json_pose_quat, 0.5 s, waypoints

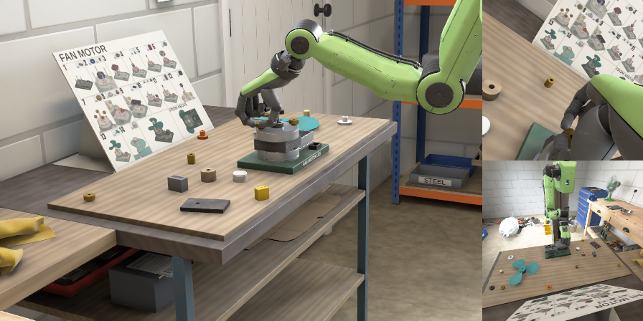R 562 -246 99, 0 0 -100, 95 -31 0, 3, tips 20 34 105, 19 60 108, 6 44 70, -10 41 62. Base. Camera 189 1241 491, 26 -92 -29, -97 -26 -4
{"arm": {"position": [0.562, -0.246, 0.099], "rotation": [0.001, 0.808, 0.589, 0.002], "gripper": 0.003, "thumb": [0.020, 0.034, 0.105], "index": [0.019, 0.060, 0.108], "middle": [0.006, 0.044, 0.070], "ring": [-0.010, 0.041, 0.062]}, "base": [0.000, 0.000, 0.000]}

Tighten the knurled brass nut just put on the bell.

{"arm": {"position": [0.559, -0.253, 0.098], "rotation": [0.001, 0.811, 0.585, 0.002], "gripper": 0.011, "thumb": [0.009, 0.029, 0.106], "index": [0.026, 0.065, 0.109]}, "base": [0.000, 0.000, -0.005]}
